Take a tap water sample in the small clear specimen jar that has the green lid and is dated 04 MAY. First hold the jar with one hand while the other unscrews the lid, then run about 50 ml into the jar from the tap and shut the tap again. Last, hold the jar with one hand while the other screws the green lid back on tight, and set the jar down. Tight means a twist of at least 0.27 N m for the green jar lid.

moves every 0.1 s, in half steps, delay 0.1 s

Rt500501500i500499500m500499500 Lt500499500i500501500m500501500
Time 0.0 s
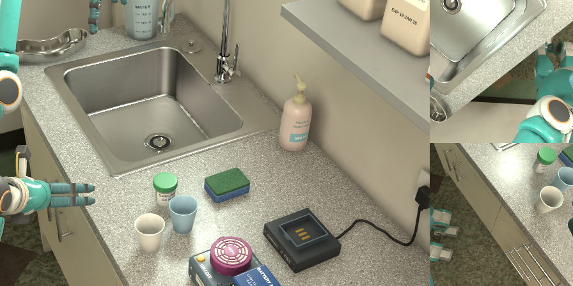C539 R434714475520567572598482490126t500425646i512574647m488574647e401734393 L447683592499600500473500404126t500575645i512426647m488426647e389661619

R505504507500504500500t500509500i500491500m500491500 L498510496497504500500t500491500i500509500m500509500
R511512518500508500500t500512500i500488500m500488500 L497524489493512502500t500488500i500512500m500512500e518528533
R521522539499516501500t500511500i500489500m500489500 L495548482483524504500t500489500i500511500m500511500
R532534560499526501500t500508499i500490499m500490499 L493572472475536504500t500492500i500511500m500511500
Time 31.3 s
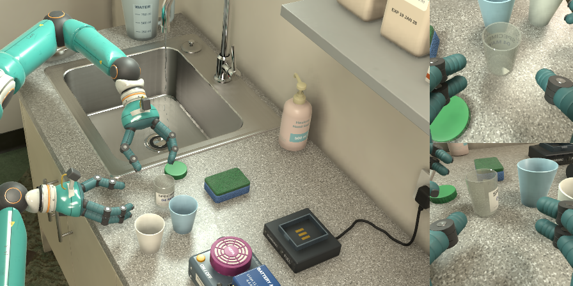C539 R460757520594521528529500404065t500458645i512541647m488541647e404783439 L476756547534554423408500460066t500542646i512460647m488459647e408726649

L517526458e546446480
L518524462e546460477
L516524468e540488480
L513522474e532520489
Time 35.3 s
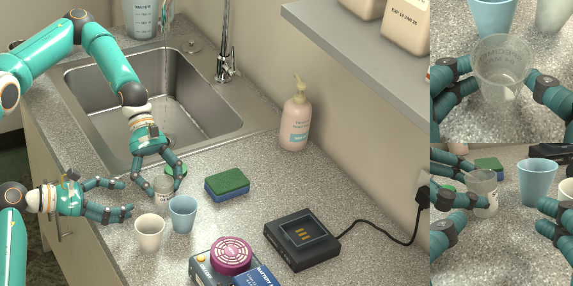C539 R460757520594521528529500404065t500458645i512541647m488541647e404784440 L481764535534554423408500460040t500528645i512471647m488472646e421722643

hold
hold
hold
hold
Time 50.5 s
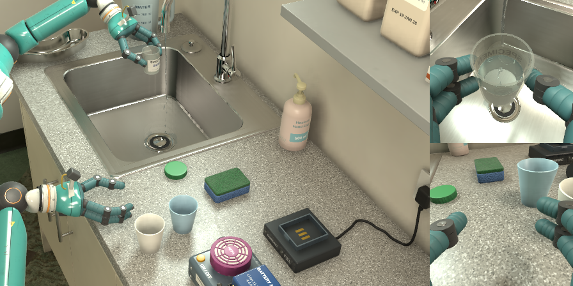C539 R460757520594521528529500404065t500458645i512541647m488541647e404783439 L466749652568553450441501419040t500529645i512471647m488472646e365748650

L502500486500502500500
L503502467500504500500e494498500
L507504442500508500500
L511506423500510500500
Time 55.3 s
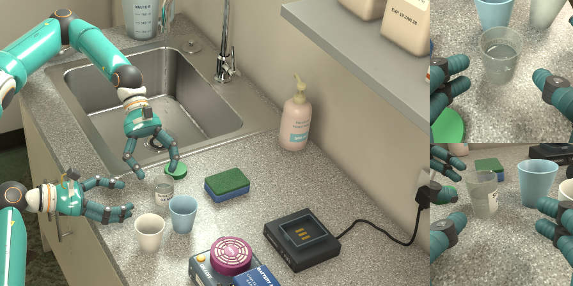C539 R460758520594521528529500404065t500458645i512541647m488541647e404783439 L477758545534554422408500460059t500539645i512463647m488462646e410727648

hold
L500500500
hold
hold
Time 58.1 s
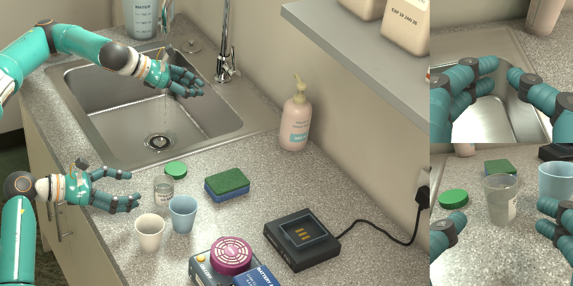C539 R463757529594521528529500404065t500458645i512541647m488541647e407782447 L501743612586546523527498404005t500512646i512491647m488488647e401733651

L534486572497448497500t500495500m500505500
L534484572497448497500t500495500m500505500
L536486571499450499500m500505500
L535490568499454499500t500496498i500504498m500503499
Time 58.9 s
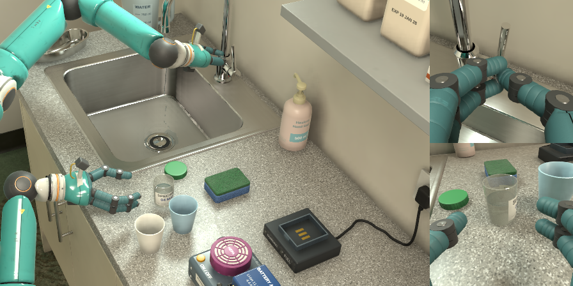C539 R463757529594521528529500404065t500458645i512541647m488541647e407782447 L515741641559544567577494436000t500503644i512497646m488496646e418697638

L528512526499498501500m500499500e517458467
L525510517499500501500t500499500i500502499e517478475
L522504512t500499499i500501499
L519498509t500498499i500505499m500501500
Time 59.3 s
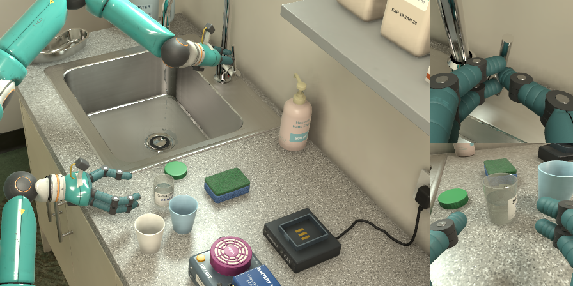C539 R463757529594521528529500404065t500458645i512541647m488541647e407782447 L520743646558545568577494437000t500504645i512495647m488495646e421690632

L519500506i500506498
L516500504
L511500502
hold
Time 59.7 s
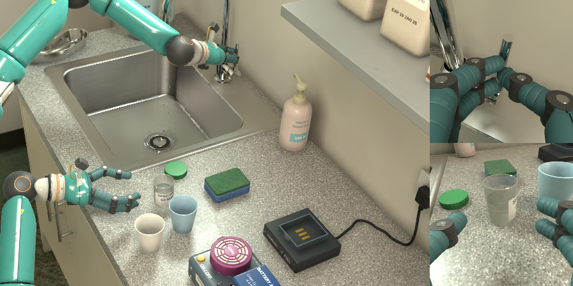C539 R463757529594521528529500404065t500458645i512541647m488541647e407782447 L523743648558545568578494437000t500504645i512494648m488495646e423688629

hold
hold
hold
hold
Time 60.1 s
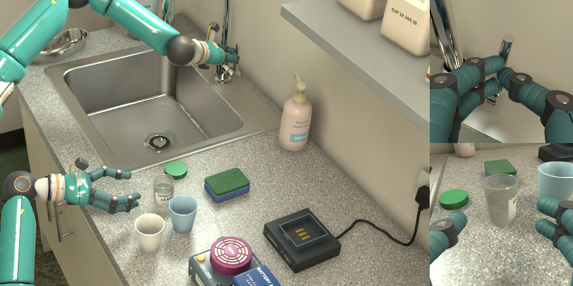C539 R463757529594521528529500404065t500458645i512541647m488541647e407782447 L523743647558545568578494437000t500504645i512494648m488495646e423688629

hold
R503502500
hold
hold
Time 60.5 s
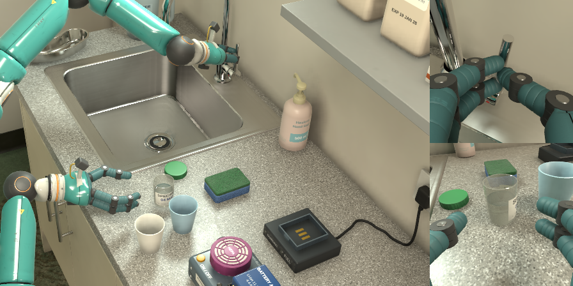C539 R463757529594521529529500404065t500458645i512541647m488541647e407782447 L523743647558545568578494437000t500504645i512494648m488495646e423688629

hold
hold
hold
hold
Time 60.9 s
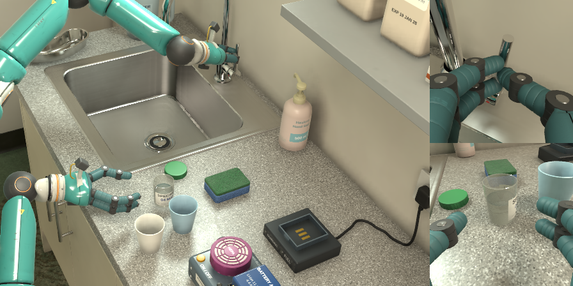C539 R463757529594521528529500404065t500458645i512541647m488541647e407782447 L523743647558545568578494437000t500504645i512494648m488495646e423688629

hold
hold
hold
hold
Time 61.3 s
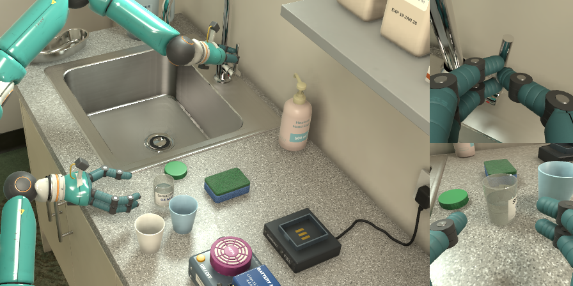C539 R463757529594521528529500404065t500458645i512541647m488541647e407782447 L523743647558545568578494437000t500504645i512494648m488495646e423688629

hold
hold
hold
hold
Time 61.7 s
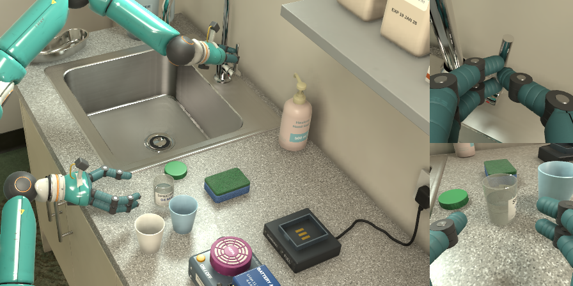C539 R463757529594521528529500404065t500458645i512541647m488541647e407782447 L523743647558545568578494437000t500504645i512494648m488495646e423688629

hold
hold
hold
hold
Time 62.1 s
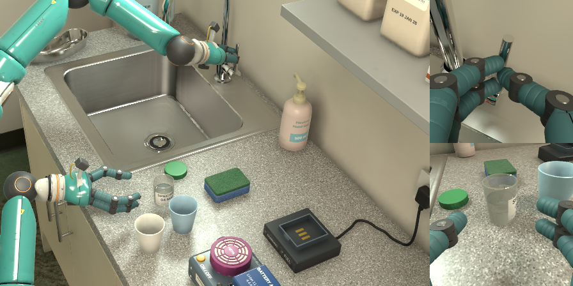C539 R463757529594521528529500404065t500458645i512541647m488541647e407782447 L523743647558545568578494437000t500504645i512494648m488495646e423688629

hold
hold
hold
hold
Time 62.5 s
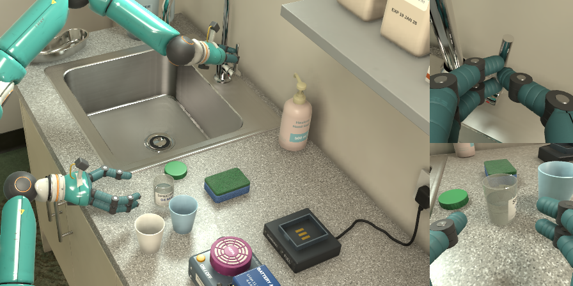C539 R463757529594521528529500404065t500458645i512541647m488541647e407782447 L523743647558545568578494437000t500504645i512494648m488495646e423688629

hold
hold
hold
hold
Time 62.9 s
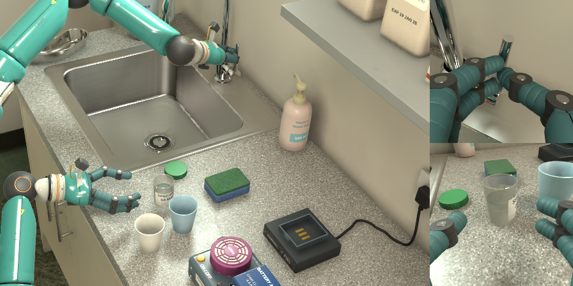C539 R463757529594521528529500404065t500458645i512541647m488541647e407782447 L523743647558545568578494437000t500504645i512494648m488495646e423688629

hold
hold
hold
hold
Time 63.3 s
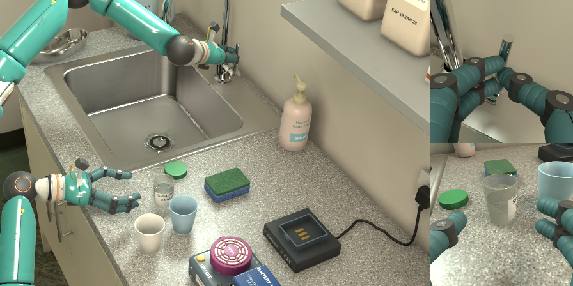C539 R463757529594521528529500404065t500458645i512541647m488541647e407782447 L523743647558545568578494437000t500504645i512494648m488495646e423688629

hold
hold
hold
hold
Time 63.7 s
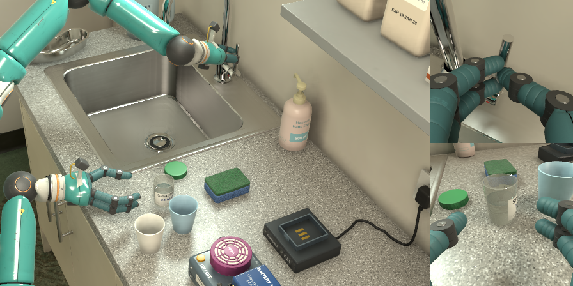C539 R463757529594521528529500404065t500458645i512541647m488541647e407782447 L523743647558545568578494437000t500504645i512494648m488495646e423688629

hold
hold
hold
hold
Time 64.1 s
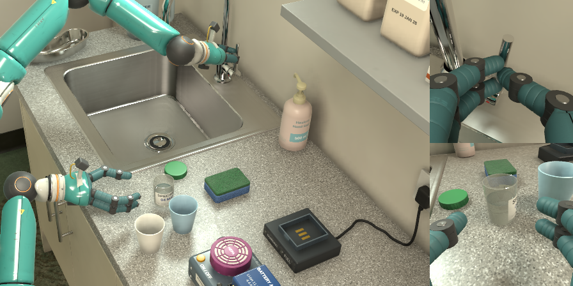C539 R463757529594521528529500404065t500458645i512541647m488541647e407782447 L523743647558545568578494437000t500504645i512494648m488495646e423688629

hold
hold
hold
hold
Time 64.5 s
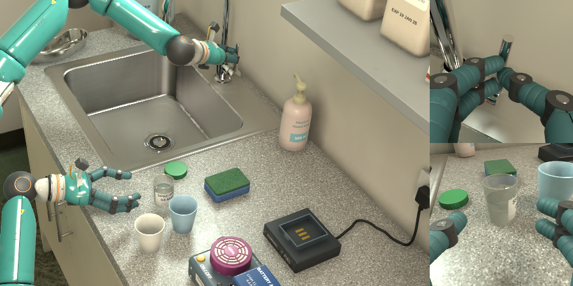C539 R463757529594521528529500404065t500458645i512541647m488541647e407782447 L523743647558545568578494437000t500504645i512494648m488495646e423688629

hold
hold
hold
hold
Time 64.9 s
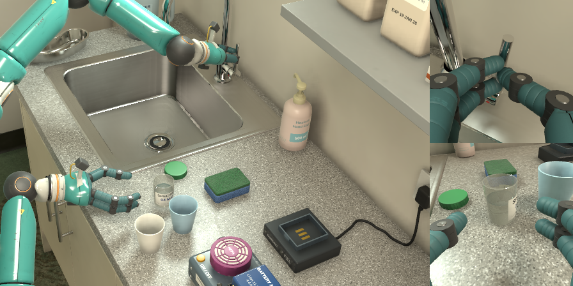C539 R463757529594521528529500404065t500458645i512541647m488541647e407782447 L523743647558545568578494437000t500504645i512494648m488495646e423688629

hold
hold
hold
hold
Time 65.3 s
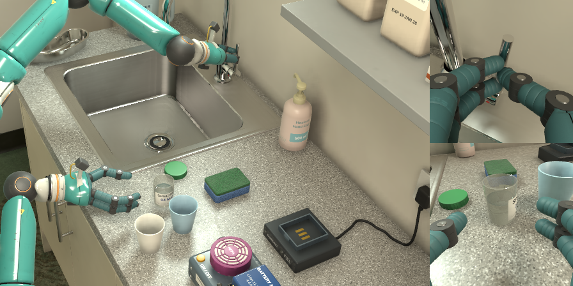C539 R463757529594521528529500404065t500458645i512541647m488541647e407782447 L523743647558545568578494437000t500504645i512494648m488495646e423688629

hold
hold
hold
hold
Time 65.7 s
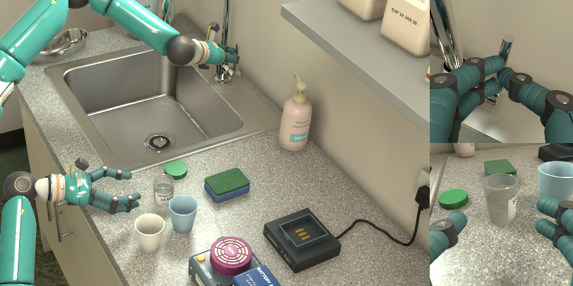C539 R463757529594521528529500404065t500458645i512541647m488541647e407782447 L523743647558545568578494437000t500504645i512494648m488495646e423688629

hold
hold
hold
hold
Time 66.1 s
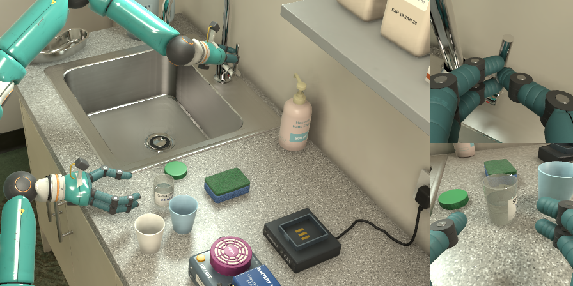C539 R463757529594521528529500404065t500458645i512541647m488541647e407782447 L523743647558545568578494437000t500504645i512494648m488495646e423688629

hold
hold
hold
hold
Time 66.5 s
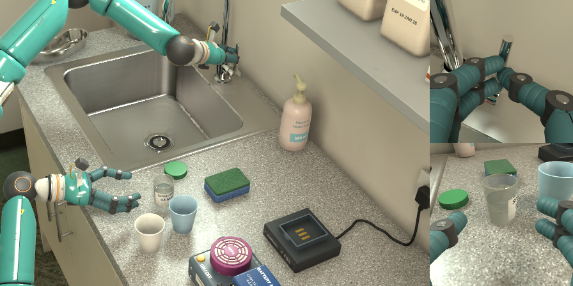C539 R463757529594521528529500404065t500458645i512541647m488541647e407782447 L523743647558545568578494437000t500504645i512494648m488495646e423688629

hold
hold
hold
hold
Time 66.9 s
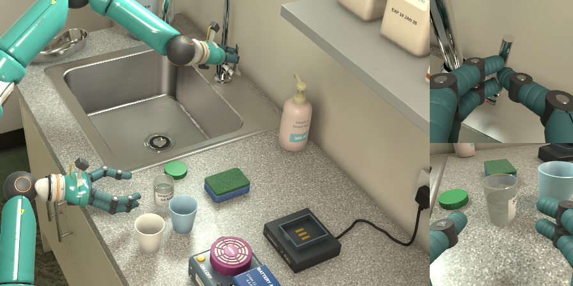C539 R463757529594521528529500404065t500458645i512541647m488541647e407782447 L523743647558545568578494437000t500504645i512494648m488495646e423688629

hold
hold
hold
hold
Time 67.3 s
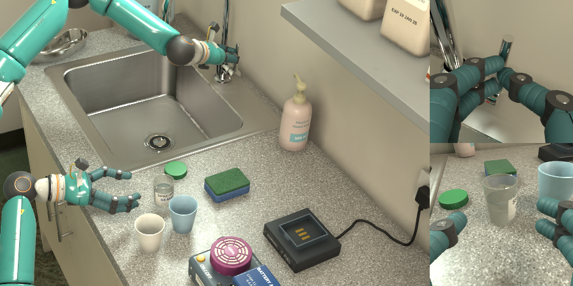C539 R463757529594521528529500404065t500458645i512541647m488541647e407782447 L523743647558545568578494437000t500504645i512494648m488495646e423688629

hold
hold
hold
hold
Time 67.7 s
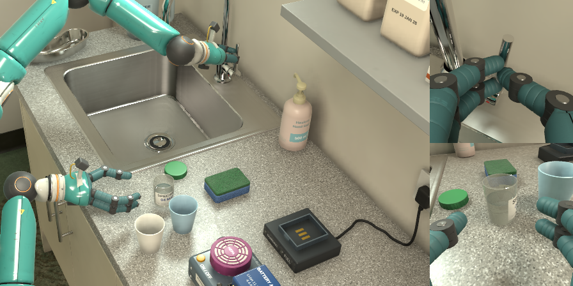C539 R463757529594521528529500404065t500458645i512541647m488541647e407782447 L523743647558545568578494437000t500504645i512494648m488495646e423688629

hold
hold
hold
hold
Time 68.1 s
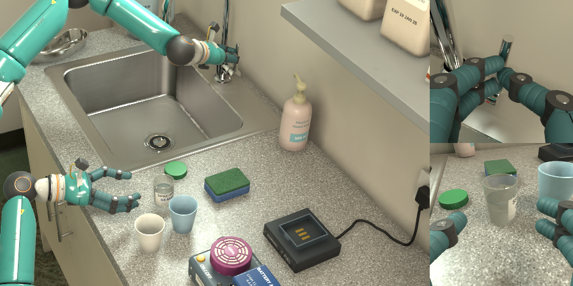C539 R463757529594521528529500404065t500458645i512541647m488541647e407782447 L523743647558545568578494437000t500504645i512494648m488495646e423688629

hold
hold
hold
hold
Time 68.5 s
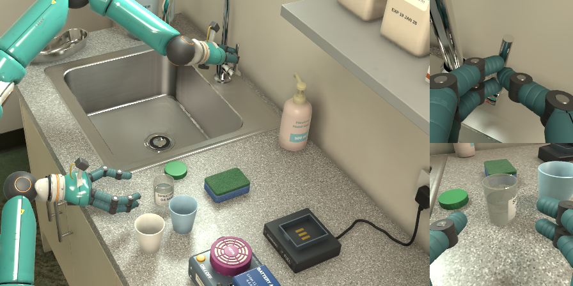C539 R463757529594521528529500404065t500458645i512541647m488541647e407782447 L523743647558545568578494437000t500504645i512494648m488495646e423688629

hold
hold
hold
hold
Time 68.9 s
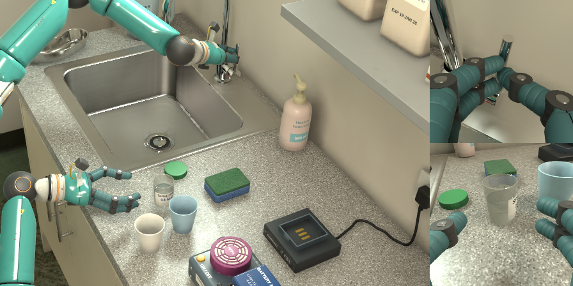C539 R463757529594521528529500404065t500458645i512541647m488541647e407782447 L523743647558545568578494437000t500504645i512494648m488495646e423688629

hold
hold
hold
hold
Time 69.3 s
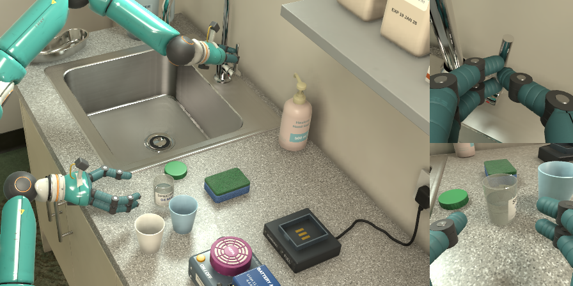C539 R463757529594521528529500404065t500458645i512541647m488541647e407782447 L523743647558545568578494437000t500504645i512494648m488495646e423688629

hold
hold
hold
hold
